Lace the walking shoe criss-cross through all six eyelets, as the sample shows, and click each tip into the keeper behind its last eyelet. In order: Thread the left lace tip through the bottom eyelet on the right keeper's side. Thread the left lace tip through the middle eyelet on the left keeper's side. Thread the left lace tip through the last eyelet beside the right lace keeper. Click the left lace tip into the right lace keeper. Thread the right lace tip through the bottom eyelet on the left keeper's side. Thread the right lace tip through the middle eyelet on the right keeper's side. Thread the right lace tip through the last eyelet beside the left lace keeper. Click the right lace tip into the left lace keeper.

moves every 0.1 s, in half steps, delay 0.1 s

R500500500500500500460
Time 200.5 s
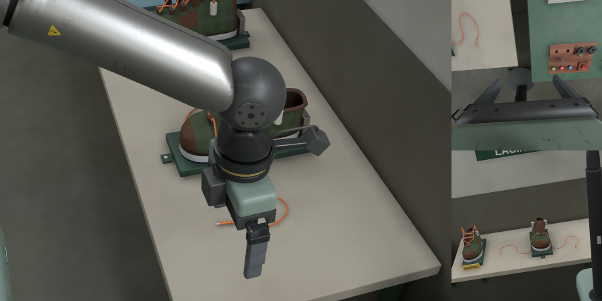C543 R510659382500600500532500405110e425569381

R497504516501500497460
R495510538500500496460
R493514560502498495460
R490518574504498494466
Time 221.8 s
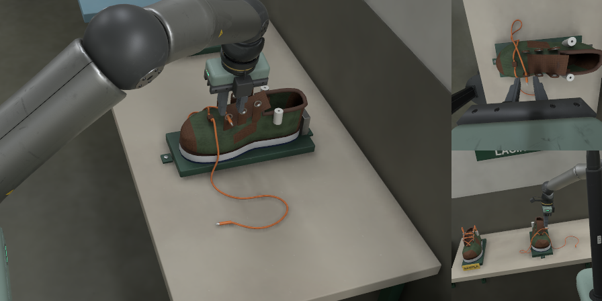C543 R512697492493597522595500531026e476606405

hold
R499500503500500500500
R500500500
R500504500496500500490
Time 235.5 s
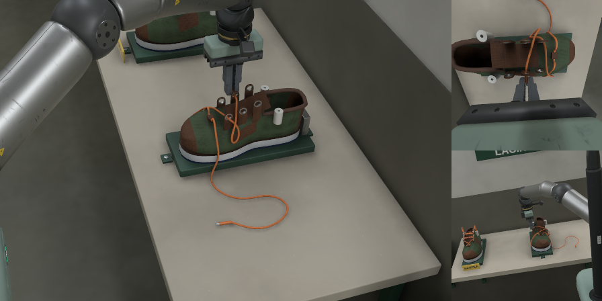C543 R511703519502600496406500465005e454628453

R457538567511500496500
R446546578513502495500
R440552585515502494500
R441552582515500494500
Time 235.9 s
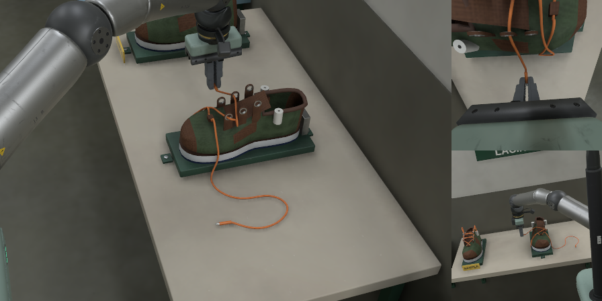C543 R500713536506600505406507467005e448635459

R447546575513500495500
R460538560511500496500
R472530540507500497500
R489524515502502499500
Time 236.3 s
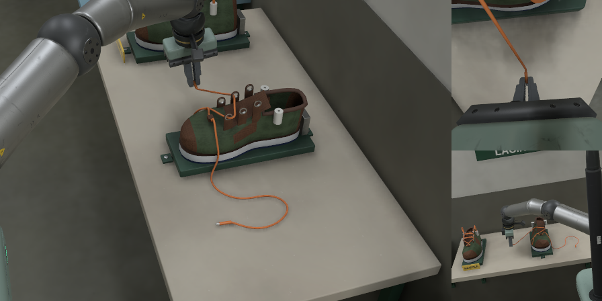C543 R491722549509599512406513468005e443644464

R505524492496502501500
R524522467493502505500
R535524451489504506500
R533524451489504506500
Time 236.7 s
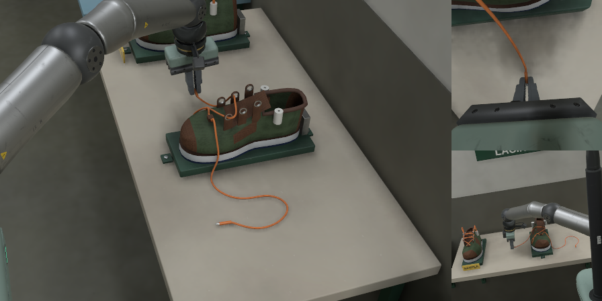C543 R495727543506600507405508469005e447647463

R526522462491502504500
R514524480494500502500
R505524492
R501514497
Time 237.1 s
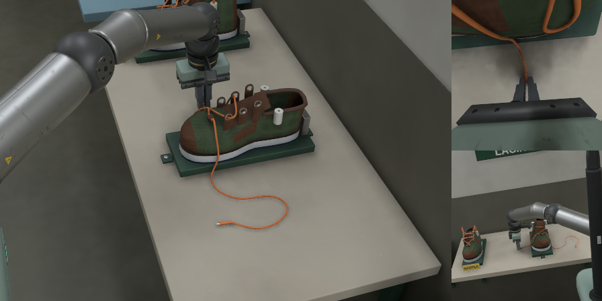C543 R499733538504600503405505470005e449650462

R500504500
hold
hold
R500502500500500500510
R500502500500500500507
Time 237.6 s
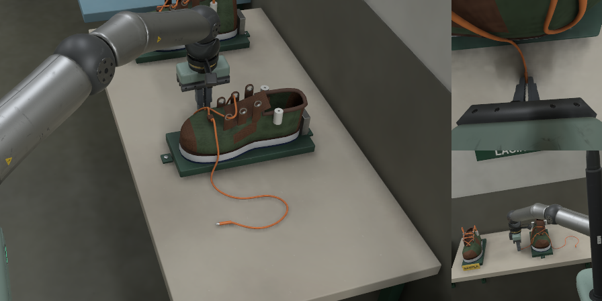C543 R499733537504600503405505470007e449650462

hold
hold
R500502496498500501500
R504502488496500501500
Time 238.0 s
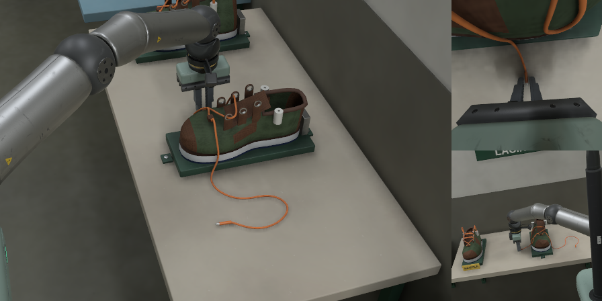C543 R499733537504600503405505470012e449651462

R507502480494500502500
R508502476495500504500
R509502478497500503500
R507502478496500501500
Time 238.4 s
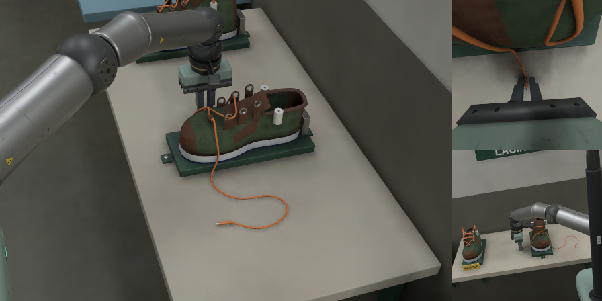C543 R500733533502600500405501470012e451649461

R505502485496500501500
R504502492
hold
hold
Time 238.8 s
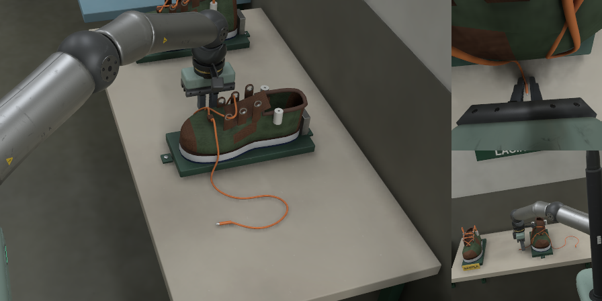C543 R501733531501600498405500469012e451648461

hold
R501502497497500499488
hold
R500502500
hold
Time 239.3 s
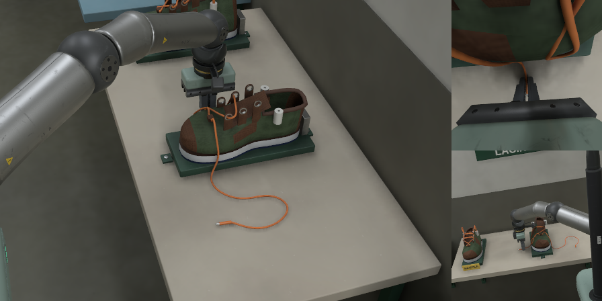C543 R501733531501600497405500470005e451648461

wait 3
R503484497499488498500
R506464493497472499500
R507444495497456497500
R511440496496440495500
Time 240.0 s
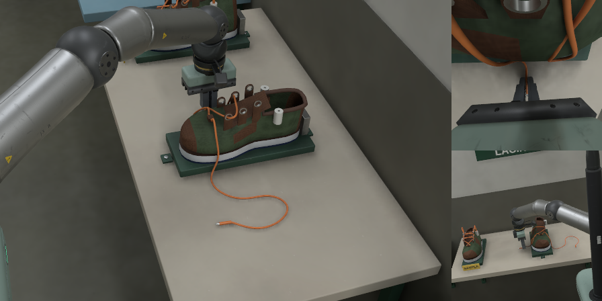C543 R502728529502600496410500456005e451643460

R514436497496426495500
R519438499498418494500
R518438502499414496500
R518440502499412496500
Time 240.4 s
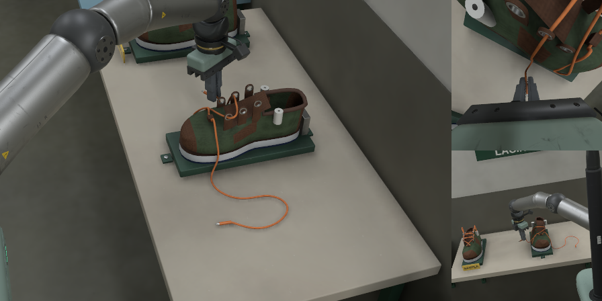C543 R505714529509600498450502414005e451633457

R520440501498412494500
R520440501500412494500
R518442502500412494500
R518446497500412494500
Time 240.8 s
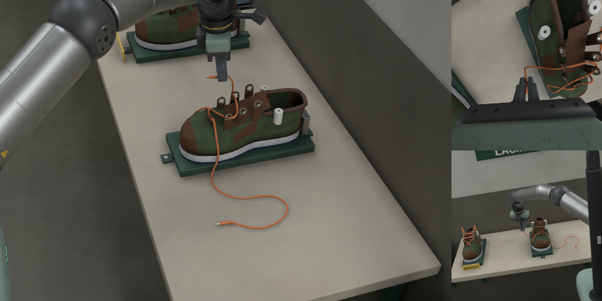C543 R509700529513599504516502401005e453625452

R516454492500410496500e526468462
R514460486501410497500
R514470482503412497500
R511478477505410496500
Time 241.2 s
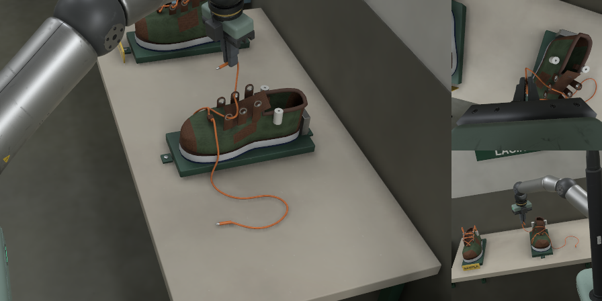C543 R513690527510599514575501434005e459618443

R510488470506410498500
R510494464506412500500
R509500462508414499500
R509502462508416499500
